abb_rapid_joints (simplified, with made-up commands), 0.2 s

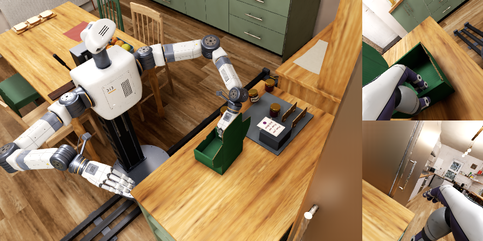R joints 95 78 -75 109 88 -40 24, 590 -300 352, 42 37 -83, 84 19 51, 96, tips 15 -12 123, 21 106 124, 4 106 125, -13 107 122, -28 104 102. L joints 93 56 -107 83 130 -59 -71, 563 270 73, 0 0 -100, -12 99 0, 5, tips 15 -35 124, 24 -55 126, 6 -55 125, -10 -43 56, -22 -42 51. Torso joints 660. Base. Camera 1221 -449 1288, -54 39 -74, 68 72 -12
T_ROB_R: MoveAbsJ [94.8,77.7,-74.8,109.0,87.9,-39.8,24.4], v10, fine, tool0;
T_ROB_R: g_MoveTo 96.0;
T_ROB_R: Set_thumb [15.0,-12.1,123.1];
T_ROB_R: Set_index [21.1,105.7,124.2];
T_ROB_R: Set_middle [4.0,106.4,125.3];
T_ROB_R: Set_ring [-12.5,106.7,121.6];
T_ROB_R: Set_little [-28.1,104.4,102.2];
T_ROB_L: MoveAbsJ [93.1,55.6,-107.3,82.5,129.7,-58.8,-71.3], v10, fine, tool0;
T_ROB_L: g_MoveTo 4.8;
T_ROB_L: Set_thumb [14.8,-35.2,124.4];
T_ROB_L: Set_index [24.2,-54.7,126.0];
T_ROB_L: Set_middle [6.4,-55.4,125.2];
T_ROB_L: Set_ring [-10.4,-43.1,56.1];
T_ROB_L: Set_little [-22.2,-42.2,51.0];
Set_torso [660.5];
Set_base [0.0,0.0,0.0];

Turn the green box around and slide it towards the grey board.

T_ROB_R: Set_thumb [14.9,-12.0,123.1];
T_ROB_R: Set_index [21.1,105.6,124.3];
T_ROB_R: Set_ring [-12.6,106.7,121.6];
T_ROB_R: Set_little [-28.1,104.3,102.2];
T_ROB_L: MoveAbsJ [90.9,52.0,-104.6,73.9,132.3,-67.8,-82.5], v200, fine, tool0;
T_ROB_L: g_MoveTo 0.0;
T_ROB_L: Set_thumb [15.9,-50.5,119.2];
T_ROB_L: Set_index [22.1,-45.9,122.7];
T_ROB_L: Set_middle [6.1,-49.6,122.4];
T_ROB_L: Set_ring [-10.5,-43.4,56.0];
T_ROB_L: Set_little [-21.7,-41.8,51.2];
